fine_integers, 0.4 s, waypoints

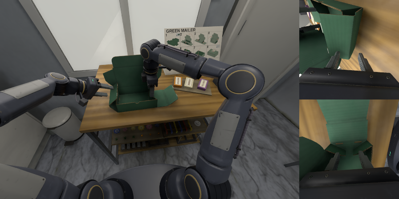R 486 -78 70, 0 -1 -100, -100 -3 0, 54. L 511 155 73, 41 -66 -63, -2 69 -73, 52. Base. Camera 49 -10 486, 67 -9 -74, -14 -99 0
48617,-7767,7012,22504,-21891,85,5436,51120,15462,7311,-2590,25282,-10806,5228,0,0,0

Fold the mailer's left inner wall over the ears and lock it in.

48639,-7699,6090,22492,-21879,-9,5399,50909,13453,7020,-2426,25162,-7990,4226,-12,-10,1
